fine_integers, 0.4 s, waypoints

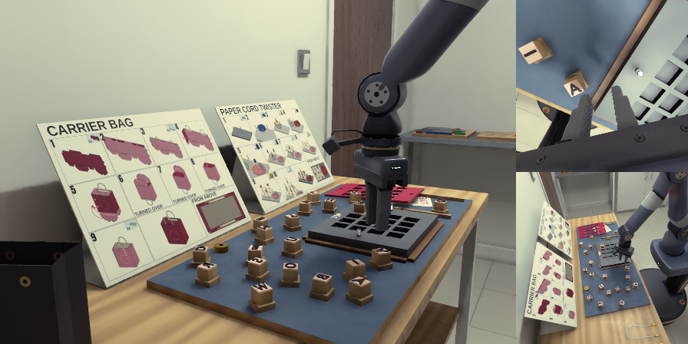R 402 26 86, 0 0 -100, 72 -69 0, 28. Base. Camera 154 784 337, 54 -82 -20, -84 -55 -1
40162,2568,8599,28889,12283,-23,2777,0,0,0

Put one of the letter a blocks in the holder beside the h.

38237,6224,7223,27864,14539,-64,2777,-15,3,3
